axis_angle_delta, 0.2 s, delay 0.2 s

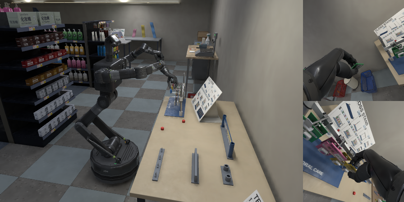R 587 9 208, 6 -42 -90, 100 0 7, 26, tips 16 26 124, 24 67 125, 7 68 126, -10 41 61, -21 39 56. L 426 377 352, 42 7 -91, -89 -16 -42, 6, tips 15 -35 125, 24 -56 126, 6 -57 125, -10 -43 56, -22 -42 51. Base. Camera 733 -1732 827, -17 90 -40, 98 19 1

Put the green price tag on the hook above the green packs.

right position: -0.1 0.7 1.4; gripper: 2.6; thumb: -0.1 0.0 0.0; index: -0.1 0.1 0.0; middle: 0.0 0.0 0.0; ring: 0.0 0.0 0.3; little: 0.0 0.0 0.3
left position: 0.8 -1.0 1.2; rotation: 0.72 0.70 0.00 1.7; gripper: 0.0; thumb: 0.3 -1.3 -0.4; index: -0.2 0.9 -0.3; middle: -0.1 0.5 -0.2; ring: 0.0 0.1 0.0; little: 0.1 0.1 0.1
base: 0.0 0.0 0.0
